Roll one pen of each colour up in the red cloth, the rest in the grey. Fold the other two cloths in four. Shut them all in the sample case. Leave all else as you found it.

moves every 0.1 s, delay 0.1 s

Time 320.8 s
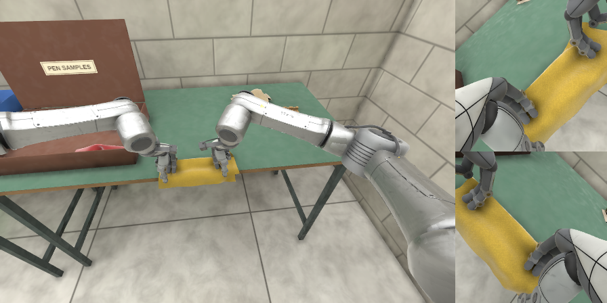C543 R493634371508597478465524591036t514525634i525577636m507576635r489543571e583583339 L448634363499597477496477403037t514475634i526421636m506423636r489457571e377556303

Ri500500499 Li500502500m501501499
hold
hold
Li500501500
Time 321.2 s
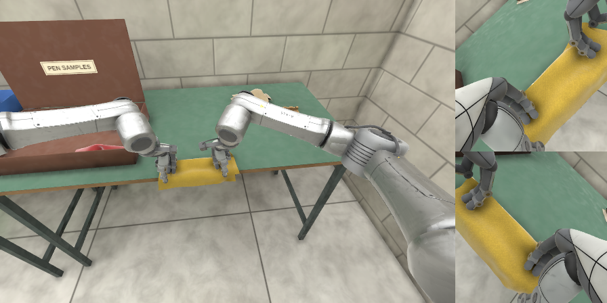C543 R493635370508597478465524590035t514525634i526577635m507576635r489543571e583583339 L448634363499597477496477403035t514475634i526423636m507424635r489457571e377556303

R500500499i500499500
R500498499i500499501 L500499499
R502493499 L499493499
R505483500 L496484498
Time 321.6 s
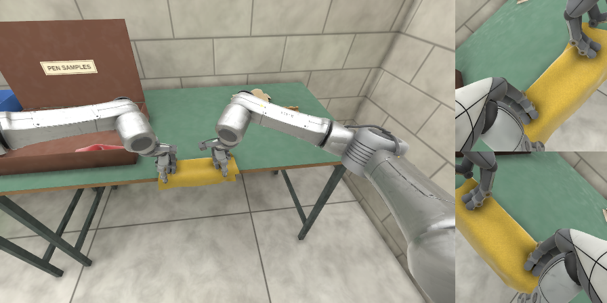C543 R493634370509597477465524590035t514525634i526576635m507576635r489543571e583583339 L448634363499597477496477403035t514475634i526424636m507424635r489457571e377556303

R509479499500503501500 L493479497500497499500
R511481497499509503500 L490481495500491496500
R513488495498514506500 L490487493499486494500
R512494494497516507500 L491493492499484493500
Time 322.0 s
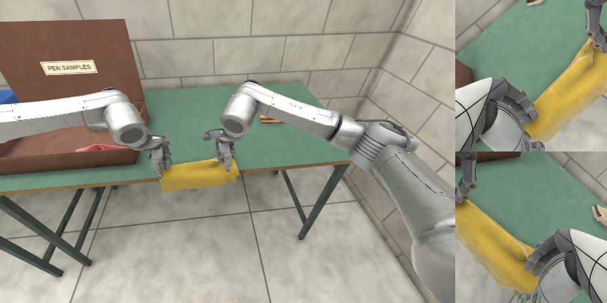C543 R496626370503597476472524593035t514525634i526576636m507576635r489543571e586579339 L444626362505597477503477403035t514475634i526424636m507424635r489457571e374552300

R512498494497517507500 L493497491499483493500
R511498494497518507500e512510492 L493498491500482493500
R511498493497518507500e512511491 L492498491500482492500
R512498493498517506500 L492498491499483492500
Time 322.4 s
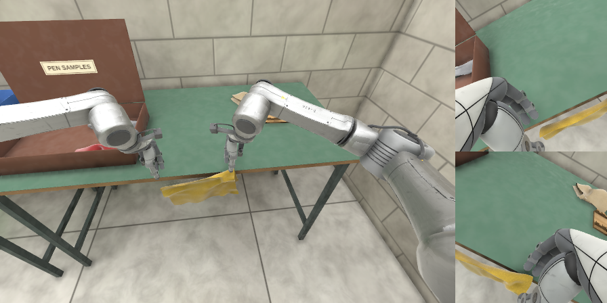C543 R500624368486595473494526596035t514525634i526576636m507576635r489543571e593581336 L442624358521596480525475407035t514475634i526424636m507424635r489457571e369551295

R511498494498517506500 L492498491499483492500
R511498493497518507500 L493498491499482493500
R511498493497518507500 L493498491499482493500
R511499492497517507500 L493498491499483493500
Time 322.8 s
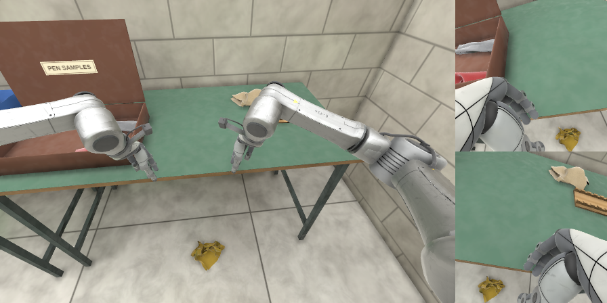C543 R505623365470592475516531594035t514525634i526576636m507576635r489543571e598585333 L439623355536592487546470416035t514475634i526424636m507424635r489457571e365552289

R511498493497517507500 L493498490500483492500
R510499493497518507500 L493499490500482492500
R508500493498518507500e506512491 L495500491499482493500
R505503493498517507500 L498502493499483493500
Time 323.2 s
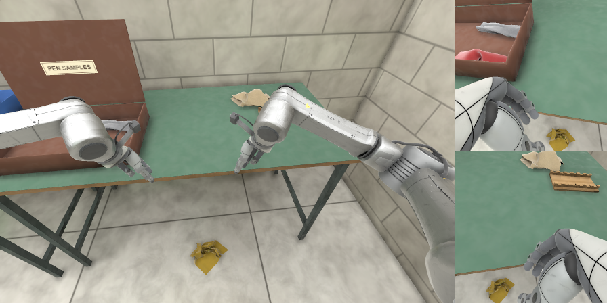C543 R508622363455587481536537585035t514525634i526576636m507576635r489543571e603588329 L437622352549587498562464430035t514475634i526424636m507424635r489457571e361552284

R503504494497517507500 L500504494499483493500
R501504494497517507500 L500504494499483492500
R501505493497518506500 L501505493499483492500
R501505493498518506500 L501505493500482493500
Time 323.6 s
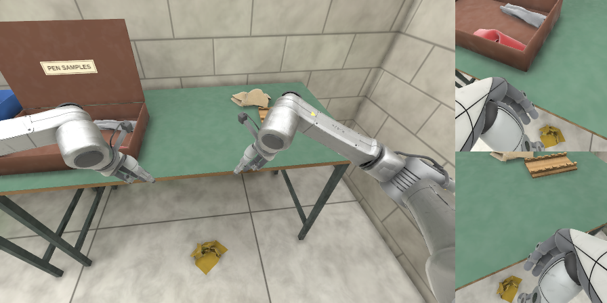C543 R509623361442581491552545572035t514525634i526576636m507576635r489543571e605593325 L437623350557581510573455448035t514475634i526424636m507424635r489457571e359554281

R501505494498518507500 L501505493500482493500
R500504494497517507500e497517492 L501504494499483492500
R500505493497517507500 L501504494499483492500
R500504494498518507500 L502505493499483493500
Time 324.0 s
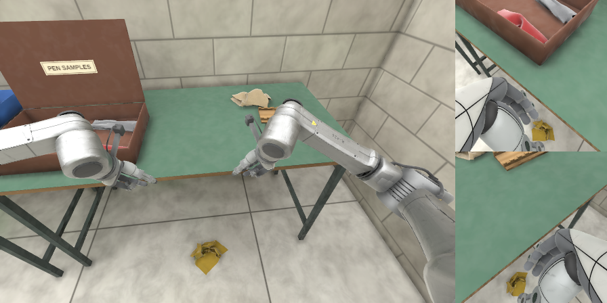C543 R509624360434575504564554555035t514525634i526576636m507576635r489543571e604599323 L438624348561575525578446468035t514475634i526424636m507424635r489457571e358557279

R500505493498518507500e501503497 L502505493500482493500e500505500
R500504493498517507500e501500499 L502504493500482493500
R500504493497517507500 L502504494499483493500
R500505493497518507500e498506498 L502505494499483492500
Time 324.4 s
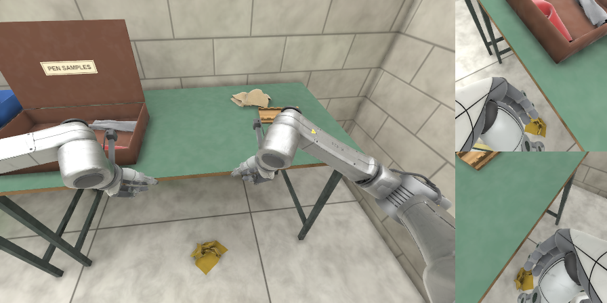C543 R509626358429568520570562535035t514525634i526576636m507576635r489543571e604602321 L438626346560568541578438489035t514475634i526424636m507424635r489457571e358559278

R499506494498517507500e500501499 L502505495500483492500
R499506496499517508500 L503506495501483491500
R498507497499516510500 L505507496502483491500
R496508497499516510500 L505509498502484490500
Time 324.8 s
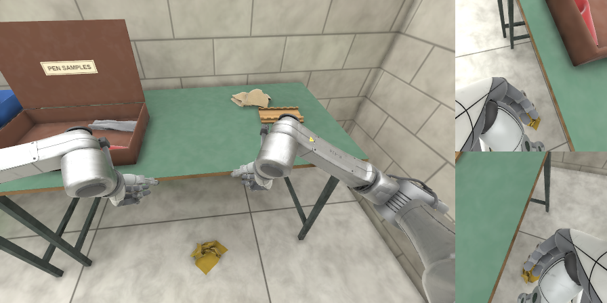C543 R508628357429561536568571515035t514525634i526576636m507576635r489543571e604605319 L439628345556561557570429507035t514475634i526424636m507424635r489457571e358564278

R496508497500516510500 L505509499502484490500
R495509497500516510500 L505508499503484490500
R496509497500516511500 L506508498503484490500
R496509497501516511500 L505509498503484490500
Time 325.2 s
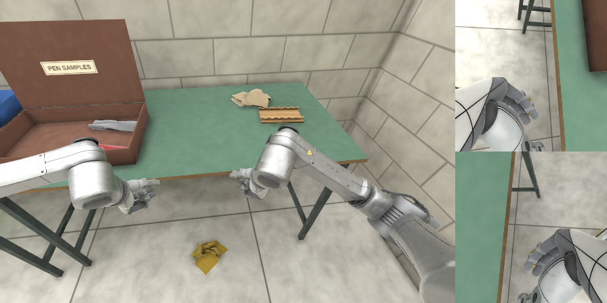C543 R506631356431551552558581499035t514525634i526576636m507576635r489543571e602613314 L441631346549550571555419519035t514475634i526424636m507424635r489457571e359571277

R495509497501516510500 L505509499503484490500
R494508497500516510500 L506508499503484490500
R495508498500516511500 L506508499503484490500
R495509498500517511500 L506509499503484490500
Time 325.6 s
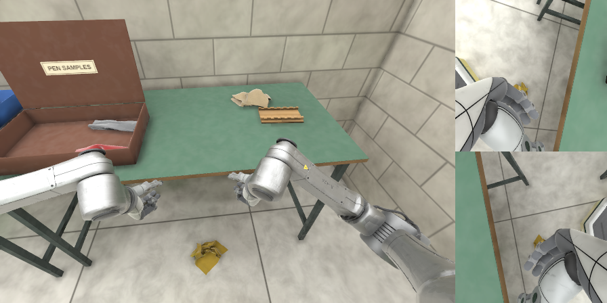C543 R505634356438540567543589486035t514525634i526576636m507576635r489543571e598622307 L443634346537540584537411527035t514475634i526424636m507424635r489457571e361579276

R495509498500517510500e491512491 L506508499503484490500
R494508498500516510500e493509494 L506508499503484490500
R495508498500515510500e491511490 L506508500502485490500e508520499
R496507497500513509500e489514487 L505507499502487491500e508517499
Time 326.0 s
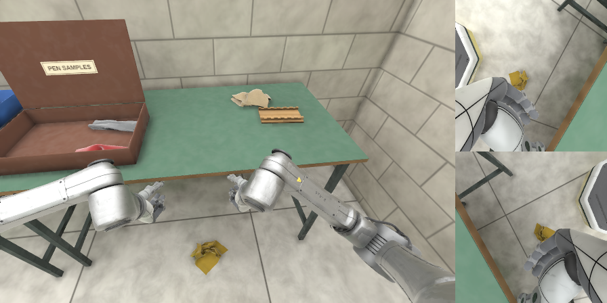C543 R503637356451532581525594477035t514525634i526576636m507576635r489543571e594627303 L445637347521532592517406529035t514475634i526424636m507424635r489457571e364589275

R496505498501510507500e491511490 L504505499502490493500
R497504498501508505500e494505496 L504504499502492495500
R498503499500505503500e498500500 L503503500501495497500
hold
